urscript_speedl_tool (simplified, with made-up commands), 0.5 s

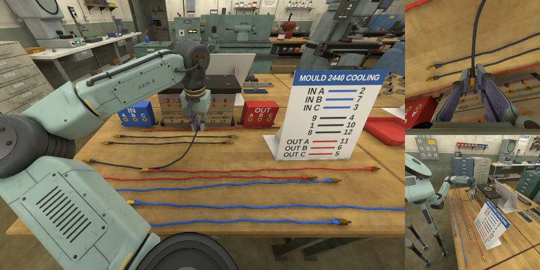R -15 318 416, 5 99 16, -95 0 30, 15. Base. Head -14 41. Camera 405, 0 66 75, 100 0 0

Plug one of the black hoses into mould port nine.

speedl(in_tool([-0.053, 0.074, 0.029, -0.08, -0.01, -0.53]), a=5)
rq_move(255)
set_base([0.000, 0.000, 0.000])
set_head([0.00, 0.00])
